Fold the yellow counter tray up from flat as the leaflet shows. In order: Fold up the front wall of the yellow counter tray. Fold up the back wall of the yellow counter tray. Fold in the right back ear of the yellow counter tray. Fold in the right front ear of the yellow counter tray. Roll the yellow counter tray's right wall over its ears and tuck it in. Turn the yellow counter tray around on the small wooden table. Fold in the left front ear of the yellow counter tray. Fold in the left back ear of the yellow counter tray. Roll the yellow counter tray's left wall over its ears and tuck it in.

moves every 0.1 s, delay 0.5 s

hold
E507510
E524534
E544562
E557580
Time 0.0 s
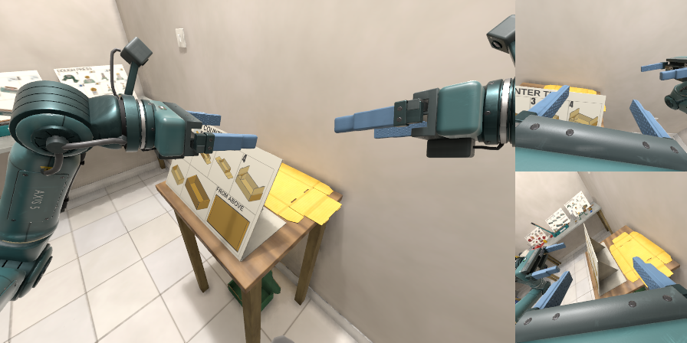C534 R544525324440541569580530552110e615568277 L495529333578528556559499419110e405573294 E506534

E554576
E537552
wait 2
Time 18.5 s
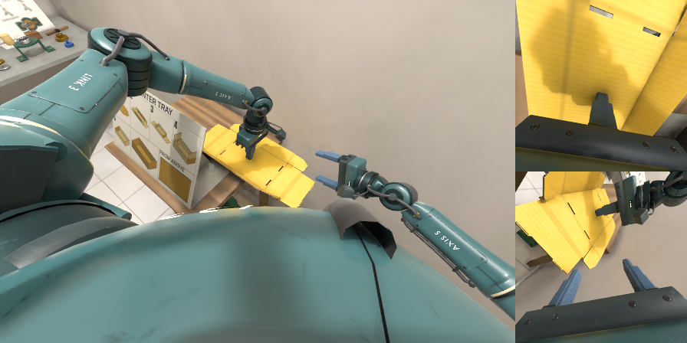C556 R553619342440541569483409538076e615584236 L498632360485599492442485420000e447541337 E522556

R496522522504495499500
R490517520504495500500 L497512499e504503500
R483512520504496501500
R479508520504497501500
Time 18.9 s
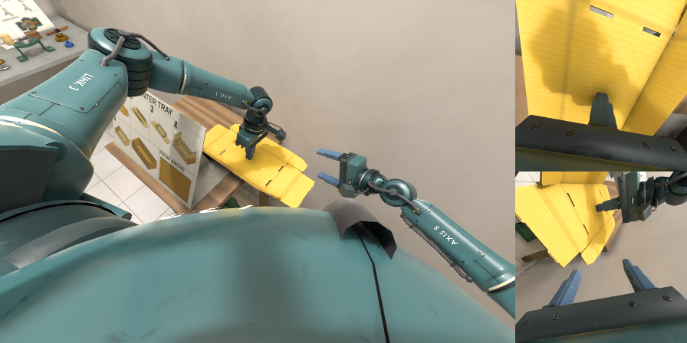C556 R554620345440540569481409536076e613585238 L498632361485599493442485420000e447541337 E522556

R477501520502498500500
R477496520501498500500
R477495520
R477495519499499499500
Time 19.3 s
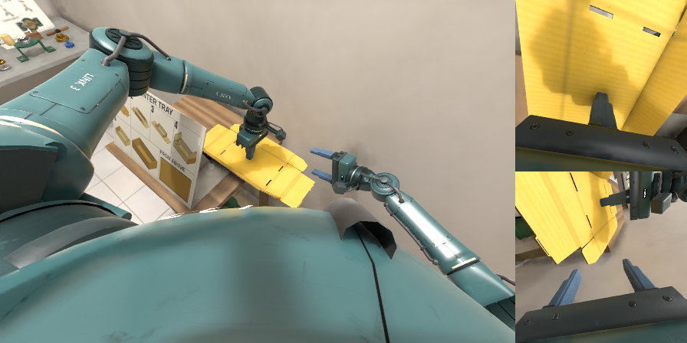C556 R549627353434535567479406529076e601592245 L498632361485599492442485420000e448541337 E522556

R481491515498499499500
R485486511496499498500
R488481506492499497500
R486476504488500498500
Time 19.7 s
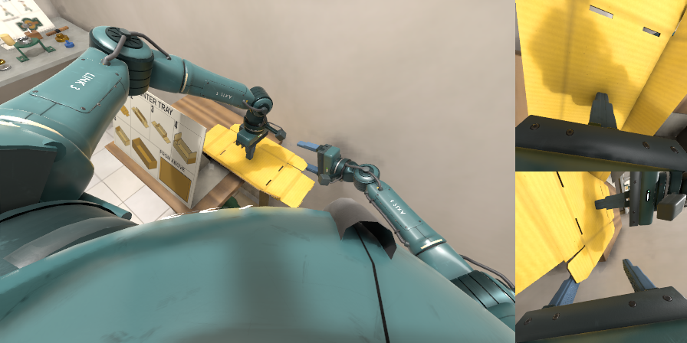C556 R540626362432533566479406525076e593592254 L498632361485599492442485420000e448541337 E522556

R485476501485504502500
R486481498485507505500
R487485496485508508500
R488493494485509509500
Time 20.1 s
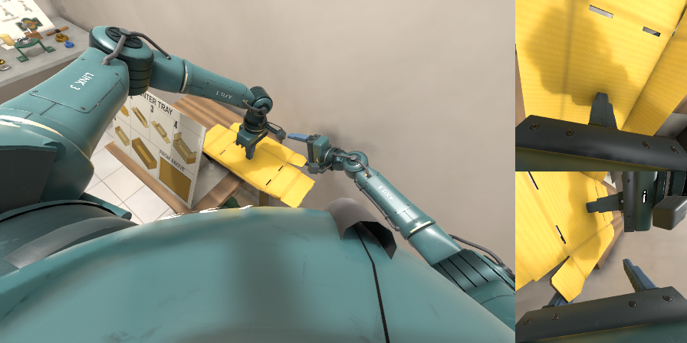C556 R534622365433540562474409532078e594586261 L498632361485599492442485420000e448541337 E522556

R488499492485509510500
R488503490486510511500
R489508489486510511500
R490510489488509511500
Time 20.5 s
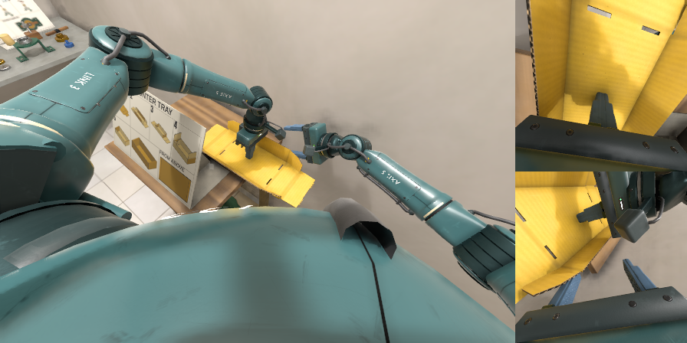C556 R530616365437552558480417553077e599578267 L498632361485599493442485420000e448541337 E522556

R494503492493505506500
R500493496497500501500
R508480497500498497500
R515474497501498495500
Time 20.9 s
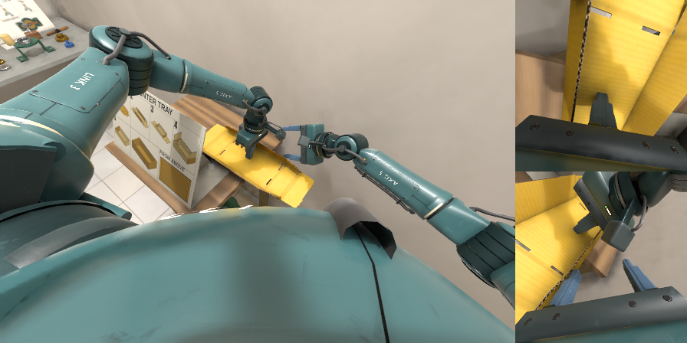C556 R528617362438555557499428569076e599578266 L498632361485599493442485420000e448541337 E522556

R517482494500499495500 L498510497
R517495491499500496460 L498506497
R519502487499501496460 L498498497499500499500
R520503483499501496460 L498488498500500496530
